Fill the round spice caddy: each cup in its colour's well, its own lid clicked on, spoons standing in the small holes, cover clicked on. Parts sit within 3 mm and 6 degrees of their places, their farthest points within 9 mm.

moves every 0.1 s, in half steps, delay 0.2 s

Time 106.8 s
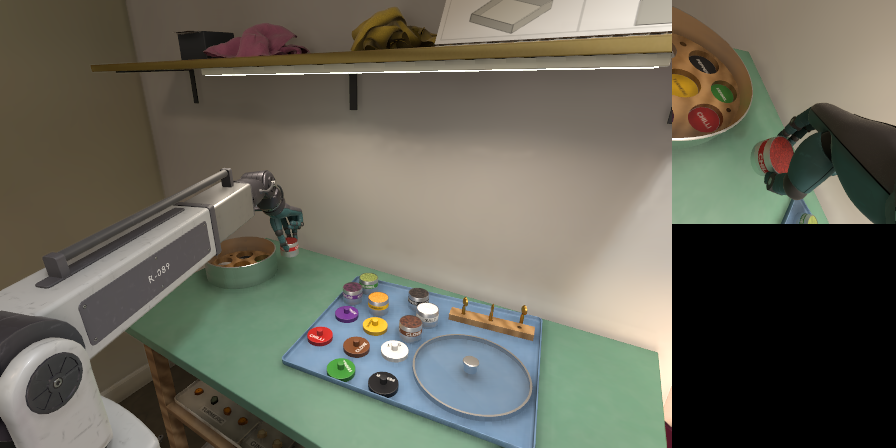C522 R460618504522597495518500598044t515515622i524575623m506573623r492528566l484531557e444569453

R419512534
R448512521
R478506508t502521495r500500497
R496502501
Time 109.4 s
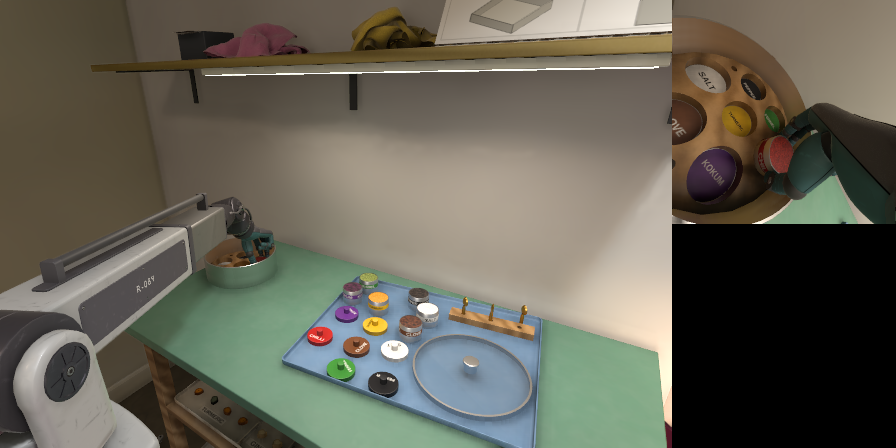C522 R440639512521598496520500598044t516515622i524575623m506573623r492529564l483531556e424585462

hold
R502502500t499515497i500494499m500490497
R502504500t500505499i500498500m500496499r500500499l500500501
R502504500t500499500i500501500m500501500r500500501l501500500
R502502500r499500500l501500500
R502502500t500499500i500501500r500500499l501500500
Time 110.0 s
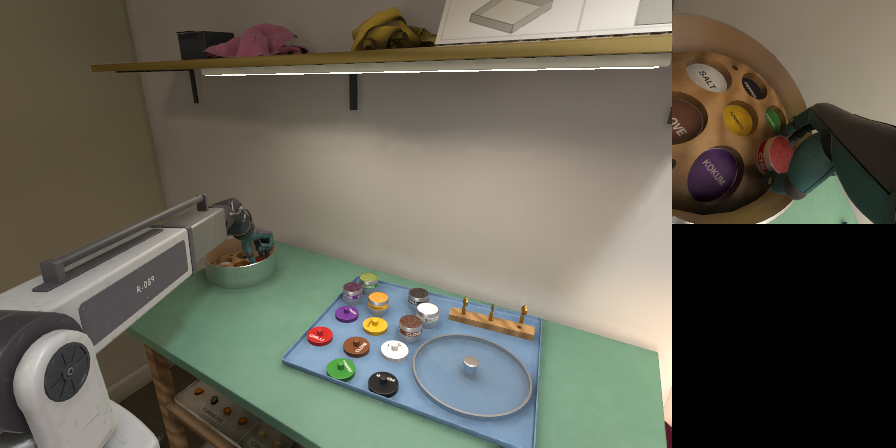C522 R440639512521598496520500598045t516515622i524576623m506574623r492529564l483531556e424586462

R502498500t500499500m500501500r500500499l499500500
R502474500t500497500i500503500m500503500l499500500
R507442497t500494500i500507500m500509500r500500503l500500505
R524408492t499493500i500509500m500512500r499501507l500500505
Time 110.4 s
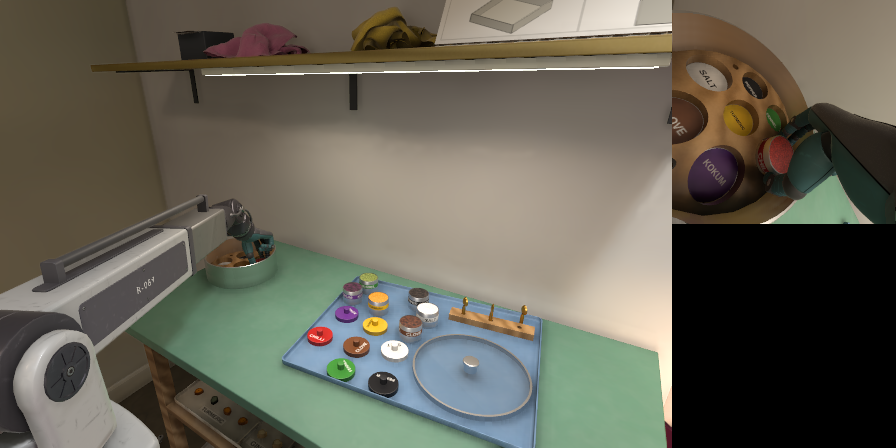C522 R440639512521598496520500598048t516513622i524577623m506575623r492529565l483530556e424586462

R548394484500496500500t499496500m500509500r499501505l500501510
R584414470500486500500t499500500r499500503l500501506
R617450460500478500500r500501503
R632490454498474500500r500501503l500501502
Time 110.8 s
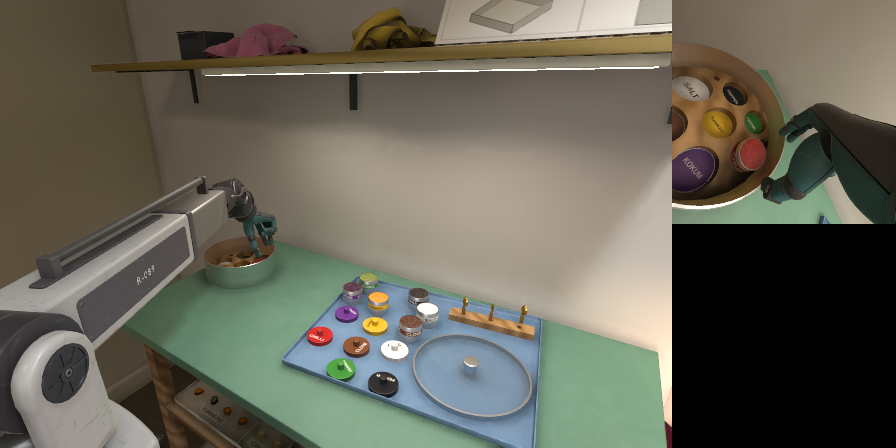C522 R444623511521598496519500598065t515506622i524586623m506586623r492529570l483530562e428572460

R636516455498472500500r500501503l500501502
R636530453500472500500r500501503l500501502
R634534455500472498500r500501503l500501502
R634536455500472498500r500501503l500501505
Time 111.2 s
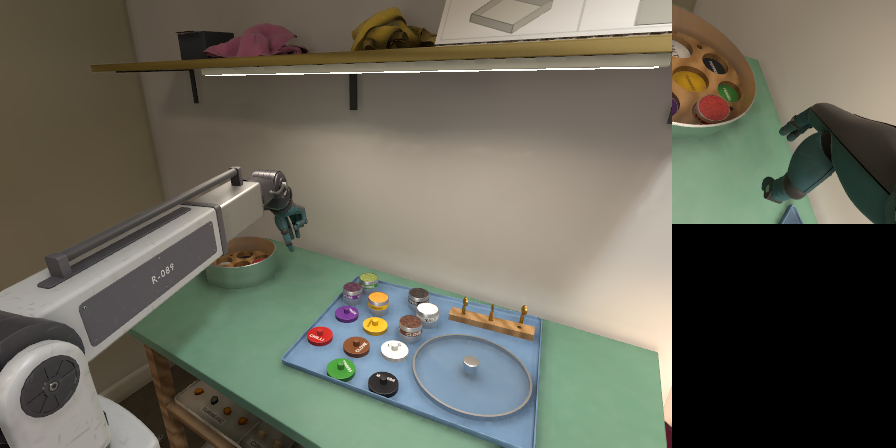C522 R469618502521598499501500600065t515507622i524587623m506587623r492530574l482532566e453568451

R634538455500472500500
R630536454500474500500l500500503
R623536457498476498500
R595532466498484498500
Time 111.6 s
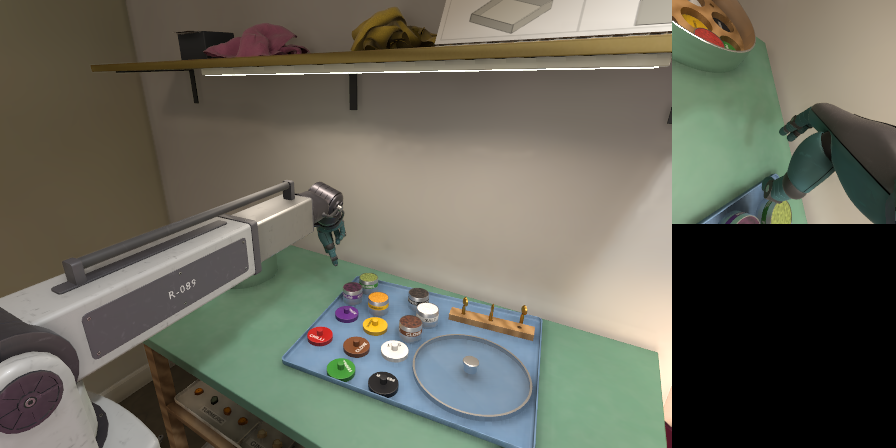C522 R497625492521598505481499598065t515507622i524587623m506587623r492532578l482533570e482575443

R565526479
R532516489500498500500
hold
hold
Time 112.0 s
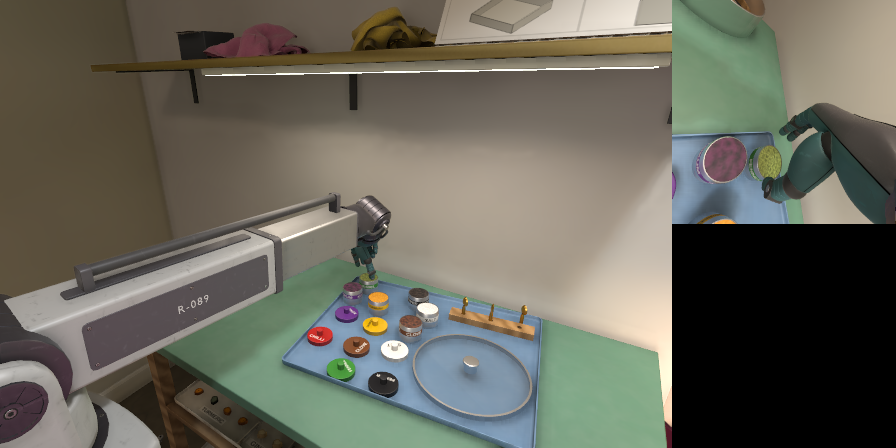C522 R517632485521598507469500595065t515507622i524587623m506587623r492532579l482532570e502580438

hold
hold
hold
R498500502
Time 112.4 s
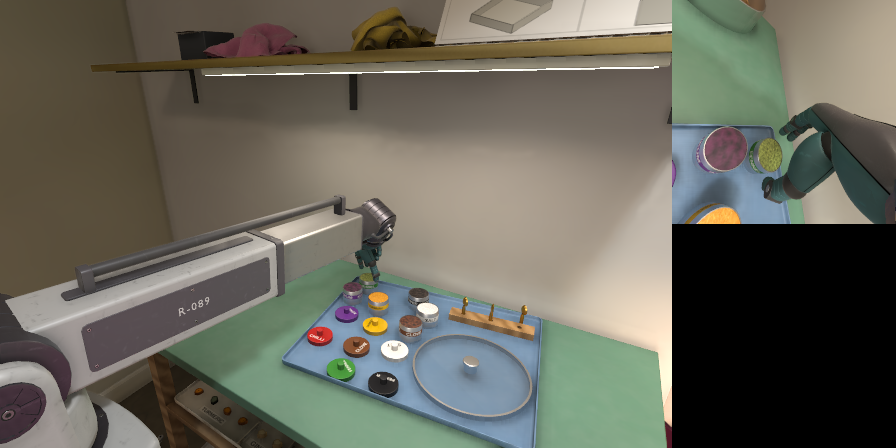C522 R518633485521598507469499595065t515507622i524587623m506587623r492532579l482532570e504581438

hold
hold
hold
R499518504t500504500i500497500m500497500
R497534508t500507500i500494500m500493500
